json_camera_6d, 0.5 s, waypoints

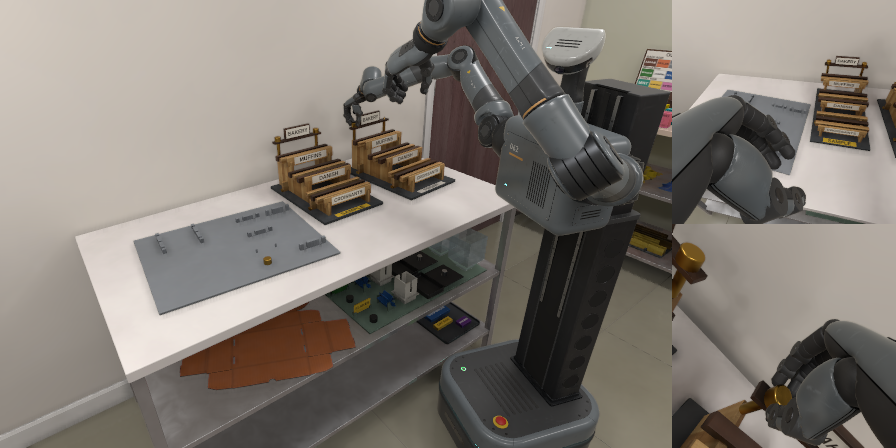R 77 -423 1830, 13 80 58, -68 -36 64, 17, tips 17 31 123, 25 65 125, 6 64 124, -13 41 62. L 168 -296 957, 32 53 79, 90 9 -42, 29, tips 17 -24 123, 26 -70 125, 6 -70 124, -15 -70 121. Base. Camera 728, -3 -88 -48
{"right": {"position": [0.077, -0.423, 1.830], "rotation": [-0.720, 0.479, -0.502, -0.682, -0.357, 0.638], "gripper": 0.017, "thumb": [0.017, 0.031, 0.123], "index": [0.025, 0.065, 0.125], "middle": [0.006, 0.064, 0.124], "ring": [-0.013, 0.041, 0.062]}, "left": {"position": [0.168, -0.296, 0.957], "rotation": [0.294, -0.845, 0.448, 0.901, 0.088, -0.425], "gripper": 0.029, "thumb": [0.017, -0.024, 0.123], "index": [0.026, -0.070, 0.125], "middle": [0.006, -0.070, 0.124], "ring": [-0.015, -0.070, 0.121]}, "base": [0.000, 0.000, 0.000]}

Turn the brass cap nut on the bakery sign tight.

{"right": {"position": [0.075, -0.425, 1.831], "rotation": [-0.978, 0.207, 0.001, -0.106, -0.506, 0.856], "gripper": 0.002, "thumb": [0.017, 0.033, 0.123], "index": [0.025, 0.062, 0.124], "middle": [0.006, 0.062, 0.124], "ring": [-0.013, 0.041, 0.061]}, "left": {"position": [0.168, -0.296, 0.957], "rotation": [0.293, -0.845, 0.447, 0.901, 0.088, -0.425], "gripper": 0.029, "thumb": [0.017, -0.024, 0.123], "index": [0.025, -0.069, 0.125], "middle": [0.006, -0.070, 0.124], "ring": [-0.014, -0.071, 0.121]}, "base": [0.000, 0.000, 0.000]}
